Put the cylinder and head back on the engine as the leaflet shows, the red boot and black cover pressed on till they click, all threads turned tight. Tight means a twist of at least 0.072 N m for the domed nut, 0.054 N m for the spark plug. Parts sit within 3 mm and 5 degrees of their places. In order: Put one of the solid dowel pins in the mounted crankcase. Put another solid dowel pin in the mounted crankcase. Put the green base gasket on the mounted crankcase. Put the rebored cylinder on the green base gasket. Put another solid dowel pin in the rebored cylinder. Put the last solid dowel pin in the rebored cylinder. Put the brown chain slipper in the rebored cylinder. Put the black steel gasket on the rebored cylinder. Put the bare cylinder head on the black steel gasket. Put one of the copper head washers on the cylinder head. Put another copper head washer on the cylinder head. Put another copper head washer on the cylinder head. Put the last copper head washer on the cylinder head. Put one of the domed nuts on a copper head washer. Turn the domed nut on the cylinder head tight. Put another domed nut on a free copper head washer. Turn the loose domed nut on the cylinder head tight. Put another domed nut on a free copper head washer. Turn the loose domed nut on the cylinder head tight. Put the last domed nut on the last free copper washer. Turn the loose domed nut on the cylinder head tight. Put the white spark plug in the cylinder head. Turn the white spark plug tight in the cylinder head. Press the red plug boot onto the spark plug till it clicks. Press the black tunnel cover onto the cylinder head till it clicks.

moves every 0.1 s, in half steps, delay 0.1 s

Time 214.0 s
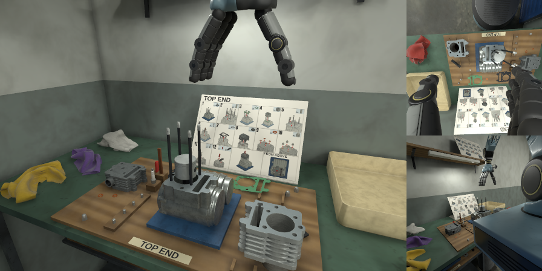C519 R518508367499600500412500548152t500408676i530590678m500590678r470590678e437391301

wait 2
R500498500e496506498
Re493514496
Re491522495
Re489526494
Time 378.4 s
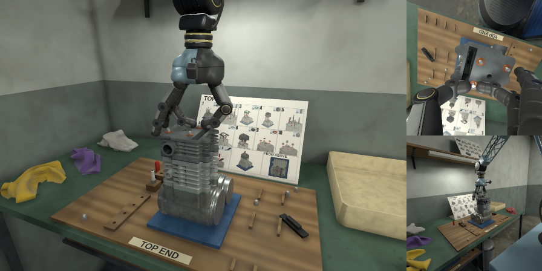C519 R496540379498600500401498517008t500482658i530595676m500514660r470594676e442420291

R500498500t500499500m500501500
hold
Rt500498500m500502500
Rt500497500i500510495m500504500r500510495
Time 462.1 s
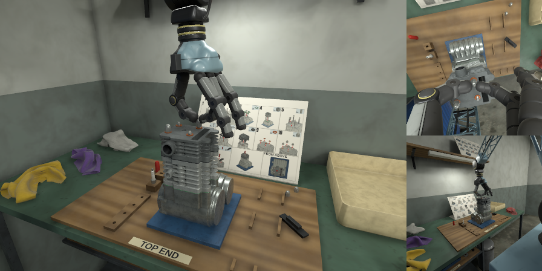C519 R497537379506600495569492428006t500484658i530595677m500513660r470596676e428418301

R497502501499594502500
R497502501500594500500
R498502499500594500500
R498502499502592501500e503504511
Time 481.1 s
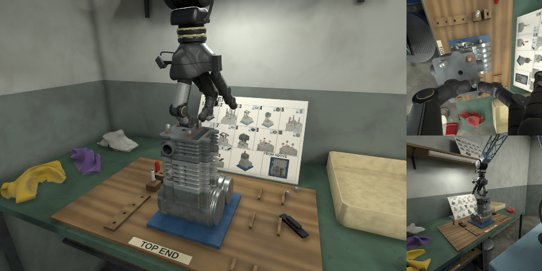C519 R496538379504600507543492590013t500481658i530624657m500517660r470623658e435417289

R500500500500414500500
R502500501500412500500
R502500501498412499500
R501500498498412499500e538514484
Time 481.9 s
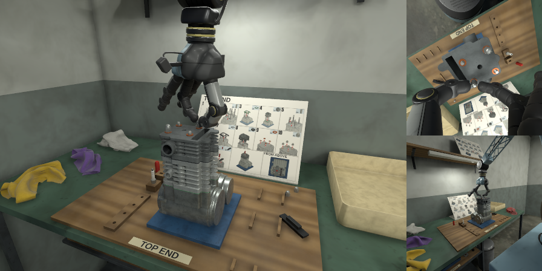C519 R496537379495600506427492568013t500481658i530624657m500517660r470623658e448422283

R500500500500408500500
R500500500500408500500
R500500500498408499500e546524486
R502500501498428499500
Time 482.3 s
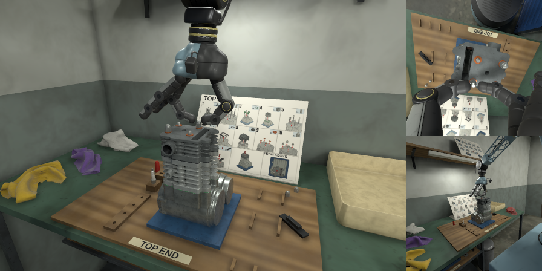C519 R496537379493600501401492509013t500481658i530624657m500517660r470623658e456426281

R502502501500462500500
hold
R498500499
hold
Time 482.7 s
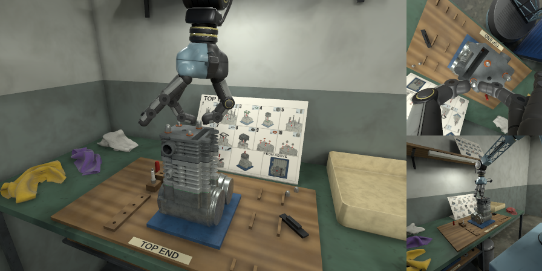C519 R496538379493600499402493483013t500481658i530624657m500517660r470623658e459428280

hold
R498498499499500502500t500502500m500498500
Rt500505500m500495500
hold
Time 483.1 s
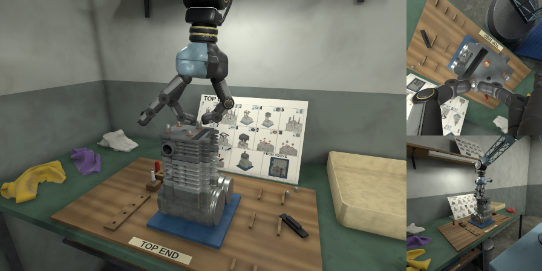C519 R496537379492600499402492484010t500482658i530624657m500515660r470623658e459428280

R500500500498508499500t500499500m500495500
R497500501498538499500t500499499m500495500
R499500502500572500500t500501499m500499500
R500500500500590500500t500504498i500498502m500497498r500500499
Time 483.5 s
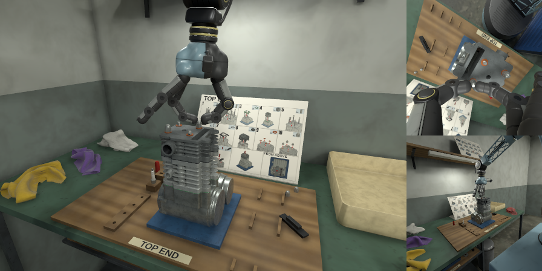C519 R496537379492600500401492509005t500482658i530624657m500511660r470623658e456426281

R501500498500594500500t500506497i500493506m500494496r500496503
R500500500500592500500t500507497m500491495r500492506
R500500500500592500500i500492506r500493506
R500500500500592500500i500492506r500495504
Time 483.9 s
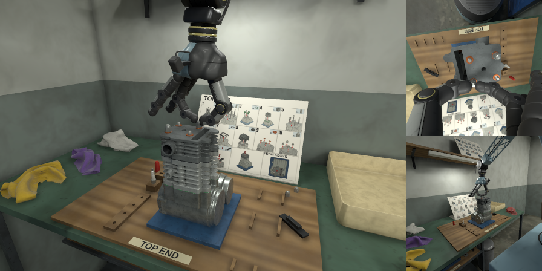C519 R496537379494600505427492568005t500483658i530617663m500512660r470612668e447422284

R500500500501594498500i500492506m500490494r500497502
R500500500501592498500i500492505
R500500500500590500500i500492505
R500500500502588501500i500492505r500498501e475492509
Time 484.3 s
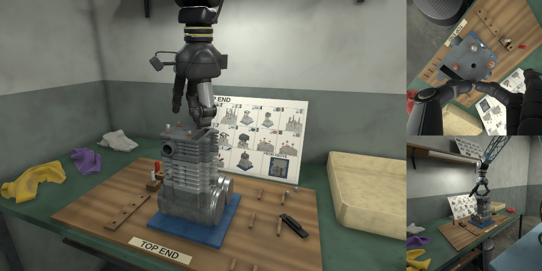C519 R496537379499600507484493598005t500484658i530607670m500512660r470609670e439419287

R498500499500588500500i500492505r500497502
R498500499500586500500i500492504r500497502
R500500500500586500500i500495502r500497502
R498500499500586500500
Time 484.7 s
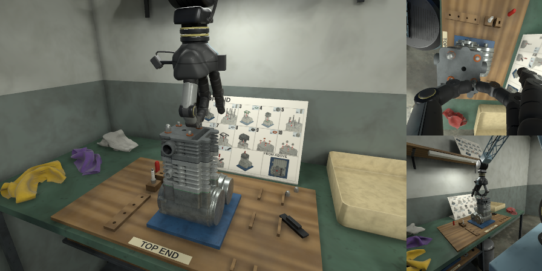C519 R496537379503600507544493589005t500484658i530598675m500513660r470606672e434417290

R498500499500584500500i500496501r500499500
R498500499500584500500
R498500499500584500500r500499500
R498500499500584500500m500489494r500496502
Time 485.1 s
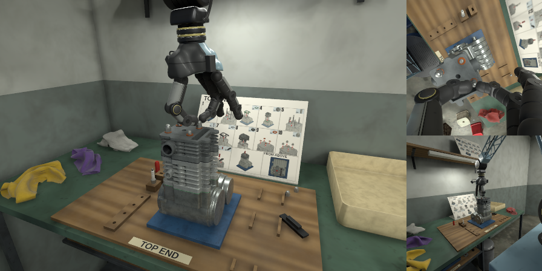C519 R496537379506600503587493548005t500484658i530594676m500513660r470604672e431417293

R498502499500584500500
R498502499500586500500r500495502e497502514
R498502499500586500500
R499502497500584500500r500496501
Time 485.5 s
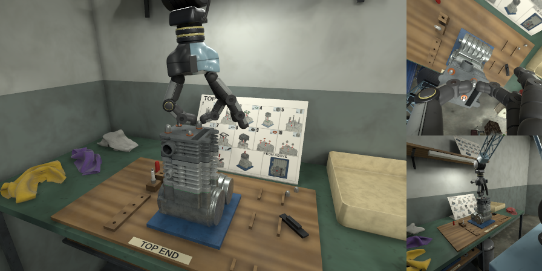C519 R497537379507600499599493490005t500484658i530594676m500513660r470598675e429417296

R498502499498584499500r500496502
R498502499498588499500
R496502498500590500500
R496502498500592500500
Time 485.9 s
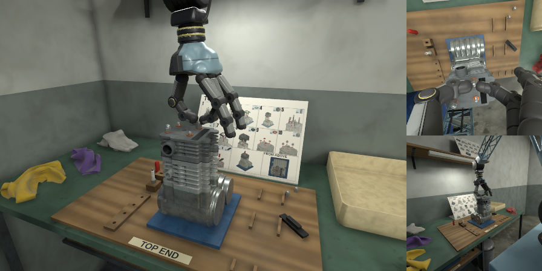C519 R497537379506600495574492434005t500484658i530594676m500513660r470595676e428418301

R496502498499592502500
R498502499499592502500e505506516
R498502499500594500500
R496502498500594500500
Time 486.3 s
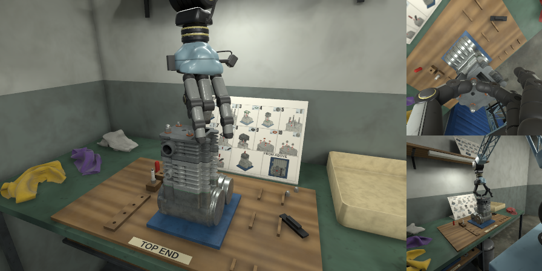C519 R497537379501600492518492402005t500484658i530594676m500513660r470594677e428419304

R496502500500592500500
R497502501500592500500m500490495
R497502501500568500500t500503499m500496498
R497502501499534502500t500500499m500501500
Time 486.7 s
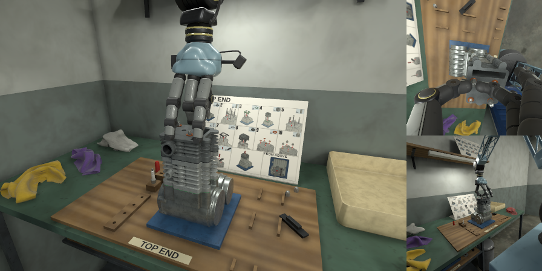C519 R497537379497600493459492409005t500484658i530594676m500512660r470594677e427420307

R497502501499506502500t500499500
R497502501500490500500t500499500
R498500499500464500500t500498500m500502500
R500500500500436500500t500497500i500504498m500504501r500504498
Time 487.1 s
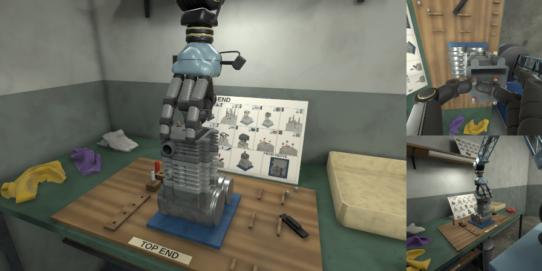C519 R496538379497600492464492407007t500483658i530594676m500513660r470594677e427420307

R501500498500418500500m500505501e508498486
R500500500500412500500i500514493m500503500r500516491
R500500500500412500500i500521488r500517490
R499500502500414500500i500520488r500516490
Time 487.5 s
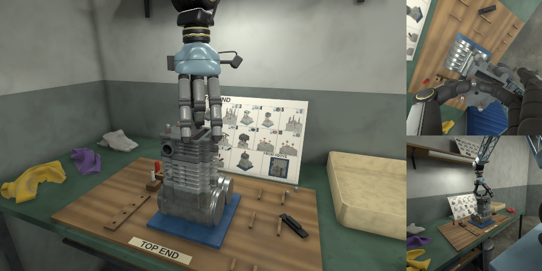C519 R496538379501600492523492403013t500480658i530607670m500517660r470608670e428419304

R498500499500414500500i500513491r500514490
R501500498500414500500i500509493r500512491
R500500500500414500500i500506495
R500500500500414500500r500504496e505494478
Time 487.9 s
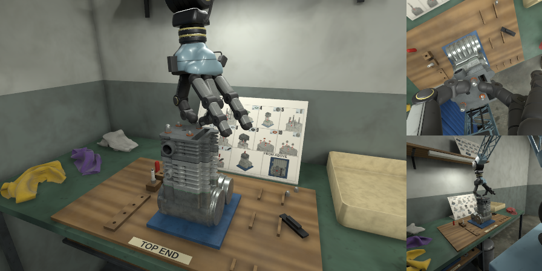C519 R496538379505600494575492434014t500480658i530622659m500517660r470623658e428418301

R500500500500412500500t500501500i500502498
R501500498500412500500r500501499
R500500500500414500500i500501499r500503497
R498498499502414501500r500503497
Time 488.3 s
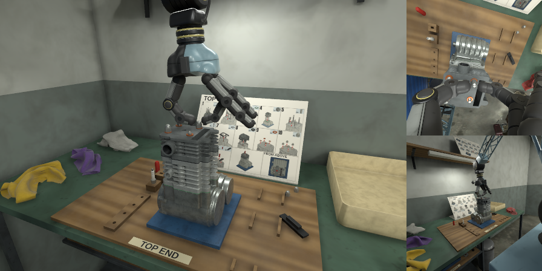C519 R496538379508600498599492491013t500481658i530624657m500517660r470621660e429417297

R500500500502414501500r500505496
R500500500500416500500
R500500500500418500500r500505496
R500500500500418500500e516502479
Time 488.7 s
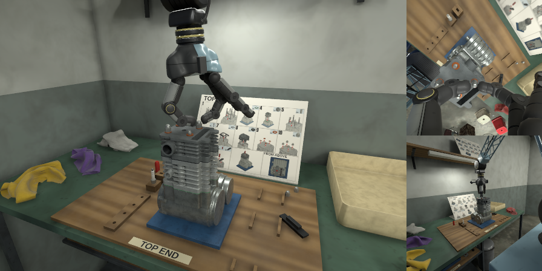C519 R496538379507600503587492549013t500481658i530625657m500517660r470623658e431417293

R501500498500418500500
R501500498500418500500
R500500500500416500500
R500500500500416500500
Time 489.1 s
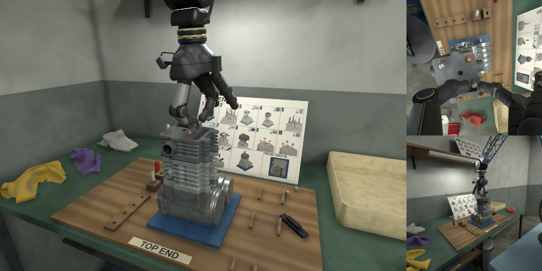C519 R496538379504600507545492589013t500481658i530625657m500517660r470625657e434417290

R501500498499414502500
R501500498499414502500
R502500501500414500500e535510482
R500502500500414500500
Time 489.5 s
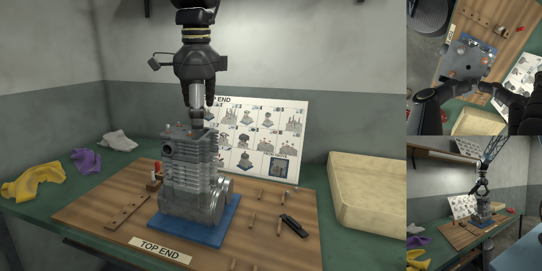C519 R496538379499600507486493599013t500481658i530625657m500517660r470625657e440419287

R501500498500428500500
R500500500500460500500
R500500500
hold
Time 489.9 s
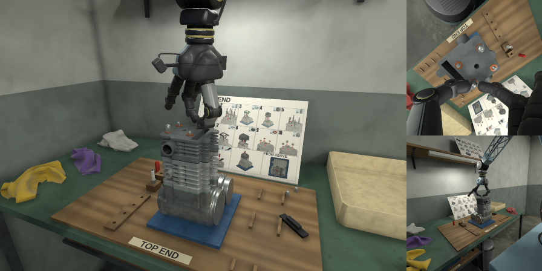C519 R496538379497600507454493588013t500481658i530625657m500517660r470625657e443420285

hold
R500500500500482500500
R500498500502460501500
R502498501502450501500
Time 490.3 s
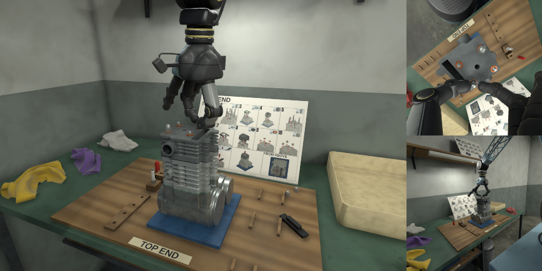C519 R496538379496600506443492582013t500481658i530625657m500517660r470625657e445421284

R503500499500452500500t500502500m500498500
R499500502500470500500t500505500m500495500
R500500500500488500500m500495500
Rt500505500m500495500
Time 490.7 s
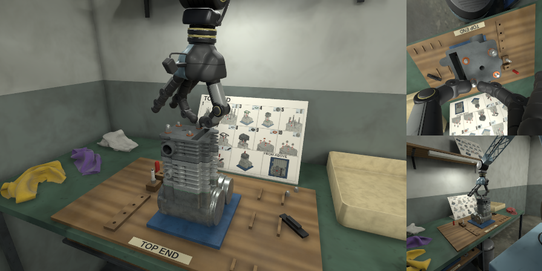C519 R496538379494600506426492567006t500484659i530625657m500514660r470625657e448422283

Rt500499499m500495500
Rt500503498i500499501m500494497r500499501
Rt500510493i500494505m500484489r500495504
Rt500517489i500493506m500476482r500493506
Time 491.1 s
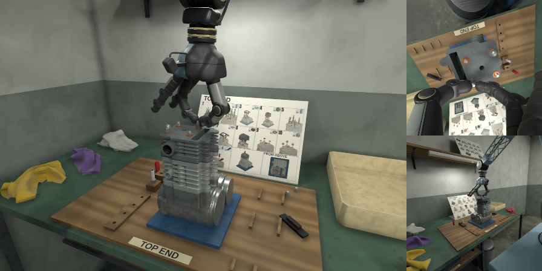C519 R496538379494600506426492567005t500484658i530623658m500512661r470624658e447422284

Rt500519487i500492506m500473479r500493506
Ri500492506m500471479r500492506
R500500500500504500500t500520488i500492506r500492506
R500500500499524502500i500492505r500492506
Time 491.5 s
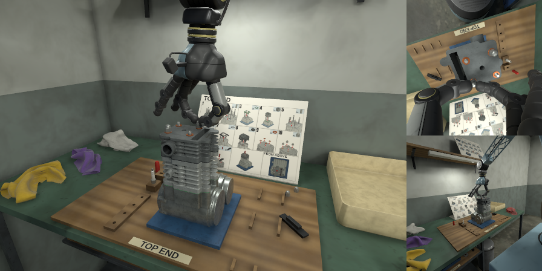C519 R496538379494600505426492567005t500484658i530613666m500513661r470614666e447422284

R500500500499548502500t500519487i500492505r500492505
R497502501500560500500i500492505m500471478r500492505
R497502501500562500500i500492505r500494504
R499502502500562500500i500492505r500493504
